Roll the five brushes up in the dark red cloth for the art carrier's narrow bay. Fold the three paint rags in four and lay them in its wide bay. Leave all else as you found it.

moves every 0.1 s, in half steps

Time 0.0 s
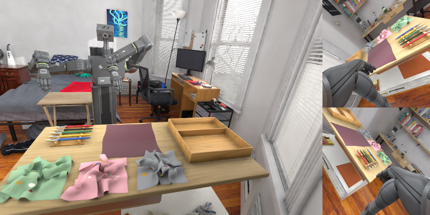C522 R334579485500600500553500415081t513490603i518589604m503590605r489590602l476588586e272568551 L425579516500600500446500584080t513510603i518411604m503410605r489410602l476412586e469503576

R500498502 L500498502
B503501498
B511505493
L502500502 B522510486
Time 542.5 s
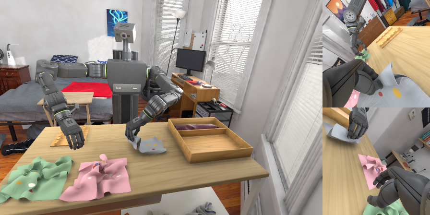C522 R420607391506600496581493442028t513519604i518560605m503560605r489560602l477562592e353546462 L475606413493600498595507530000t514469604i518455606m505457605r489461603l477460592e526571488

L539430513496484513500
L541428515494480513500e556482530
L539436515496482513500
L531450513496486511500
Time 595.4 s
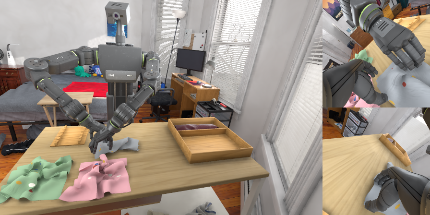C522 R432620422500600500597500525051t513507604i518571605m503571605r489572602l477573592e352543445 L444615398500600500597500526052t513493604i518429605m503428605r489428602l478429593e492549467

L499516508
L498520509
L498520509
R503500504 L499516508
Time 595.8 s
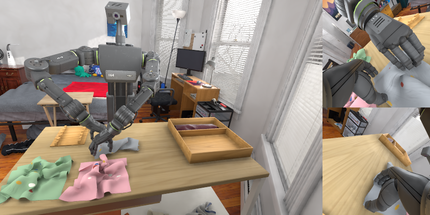C522 R432620422500600500597500525051t513507604i518571605m503571605r489572602l477573592e353543445 L444619398500600500597500526052t513493604i518429605m503428605r489428602l478429593e490551468

L499512506
L501506506
hold
hold
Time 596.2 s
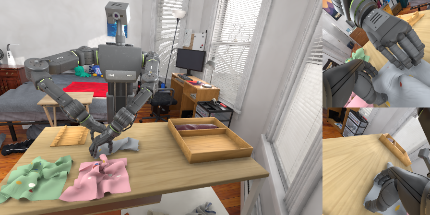C522 R433621422500600500597500526051t513507604i518571605m503571605r489572602l477573592e353543445 L443621398500600500597500526052t513493604i518429605m503428605r489428602l478429593e489553468

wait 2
R500502502 L501500506
R500506502 L501502504
R500508502 L501504504
R502510502
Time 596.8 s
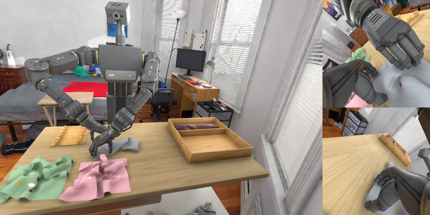C522 R433621422500600500597500526051t513507604i518571605m503571605r489572602l477573592e353544445 L443621398500600500597500526052t513493604i518429605m503428605r489428602l478429593e488553468

R500510502
R500506502m500501501 L503500506
hold
R500504502 L503502504
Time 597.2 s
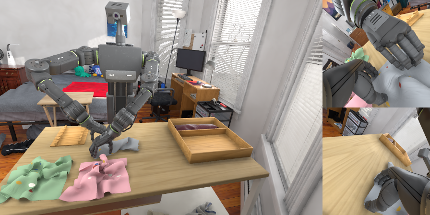C522 R433622422501600500597499526051t513507604i518571605m503571604r489572602l477573592e353544445 L443621399500600500597500526052t513493604i518429605m503428605r489428602l478429593e488553468

Rm500502502 Lm500501500
hold
R500504502
R500504502
Rm500503502
Li500499501
hold
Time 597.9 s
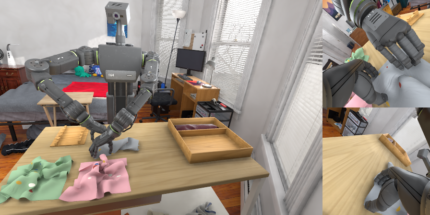C522 R433621422501600500597499526051t513507604i518571605m503571605r489572602l477573592e353544445 L443621399499600500597501526052t513493604i518429605m503428605r489428602l478429593e488553468

hold
Rm500504501
Rt500506500i500494500m500496500r500495500l500496500 Lt500494500i500504499m500505500r500505500l499501499
R500504502t500511500i500489500m500489500r500489500l500490500 Lt500489500i500509499m500511500r500511500l499506499
Rt500512500i500487500m500488500r500488500l500490500 Lt500487500i500511500m500512500r500512500l499507499
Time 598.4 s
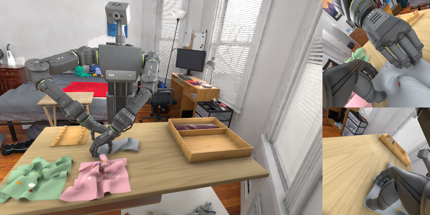C522 R433621422501600500597499526038t513514604i518564605m503566605r489565602l477566592e353544445 L443621398499600500597501526039t513486604i518434605m503435605r489436602l477434593e488553468

Rt500511500i500489500m500488500r500488500l500490499 L501502504t500489500i500512500m500512500r500511500
Rt500503500i500496500m500495500r500495500l500497500 Lt500495499i500503500m500501500r500503500l500504499
Rt500503500i500497500m500496500r500496500l500495500 Lt502479493i500512497m500505498r500503500l500506500
Rt500503500m500497501 Lt504466485i500519494m500509497r500503500l500507500
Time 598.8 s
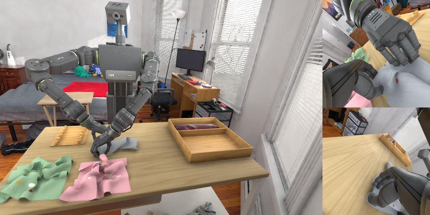C522 R433622422500600500597500526024t512521604i518556605m503558605r489556602l476559592e353544445 L443622399500600500597500526012t514469601i518445604m504443604r489443602l477440592e488553468

Rt501513497i500493499m500497500r500496500l500494500 Lt504466483i499521493m500511497
Rt503527489i499485495m500493498r500495500l500495500 Lt503479489m500509498r500504500l500505500
Rt504531485i499482493m501491497r500495500l500495500 L503500504t501485493i499514496r500505500l500505500
Rt502517492i500490496m501493498r500496500l500496500 Lt501491496i500511497m500504500r500505500
